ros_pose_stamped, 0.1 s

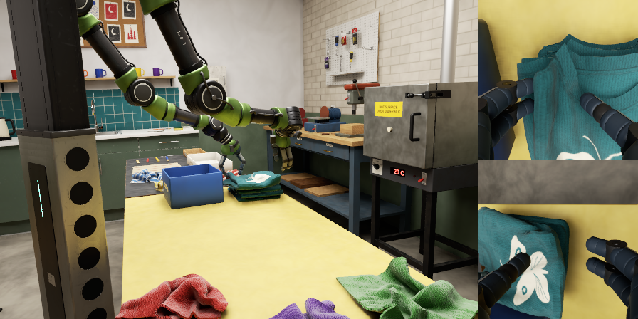R 640 -248 964, 31 25 -92, -40 -84 -36, 56, tips 0 -37 146, 12 36 147, -12 36 147. L 641 17 891, 5 -3 -100, 79 -62 6, 44, tips 0 31 146, 12 -30 147, -12 -30 146. Base. Camera -535 -1055 1227, 74 65 -17, 65 -76 -4
right_pose: {position: {x: 0.6397, y: -0.2481, z: 0.9643}, orientation: {x: -0.951, y: 0.231, z: -0.126, w: 0.161}}
right_gripper: {position: 0.0562}
right_thumb: {thumb_x: 0.0000, thumb_y: -0.0372, thumb_z: 0.1456}
right_index: {index_x: 0.0115, index_y: 0.0361, index_z: 0.1468}
right_middle: {middle_x: -0.0115, middle_y: 0.0361, middle_z: 0.1467}
left_pose: {position: {x: 0.6410, y: 0.0167, z: 0.8913}, orientation: {x: 0.899, y: 0.438, z: 0.015, w: 0.026}}
left_gripper: {position: 0.0437}
left_thumb: {thumb_x: 0.0000, thumb_y: 0.0309, thumb_z: 0.1457}
left_index: {index_x: 0.0115, index_y: -0.0297, index_z: 0.1466}
left_middle: {middle_x: -0.0115, middle_y: -0.0301, middle_z: 0.1464}
base: {forward: 0.0000, left: 0.0000, turn_left: 0.000}

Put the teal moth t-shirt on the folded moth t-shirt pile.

right_pose: {position: {x: 0.6397, y: -0.2480, z: 0.9643}, orientation: {x: -0.951, y: 0.231, z: -0.125, w: 0.161}}
right_gripper: {position: 0.0561}
right_thumb: {thumb_x: 0.0000, thumb_y: -0.0369, thumb_z: 0.1456}
right_index: {index_x: 0.0115, index_y: 0.0366, index_z: 0.1466}
right_middle: {middle_x: -0.0115, middle_y: 0.0370, middle_z: 0.1466}
left_pose: {position: {x: 0.6396, y: 0.0173, z: 0.8942}, orientation: {x: 0.899, y: 0.438, z: 0.011, w: 0.021}}
left_gripper: {position: 0.0439}
left_thumb: {thumb_x: 0.0000, thumb_y: 0.0310, thumb_z: 0.1457}
left_middle: {middle_x: -0.0115, middle_y: -0.0302, middle_z: 0.1463}
